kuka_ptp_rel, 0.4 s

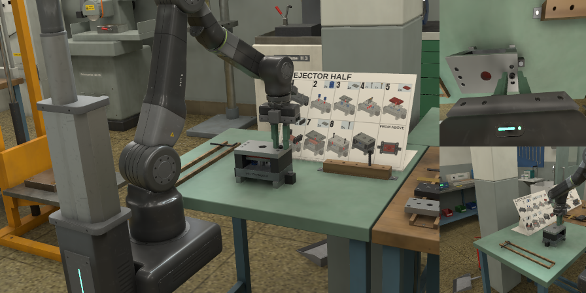R joints 12 27 96 0 57 163, 464 -155 119, 0 0 -100, 8 -100 0, 21. Torso joints 456. Base. Camera -932 -913 652, 78 54 -31, 55 -83 -8

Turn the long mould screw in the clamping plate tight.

PTP_REL {A1 -0.15, A2 0.03, A3 -0.09, A4 -0.05, A5 0.17, A6 -36.21}
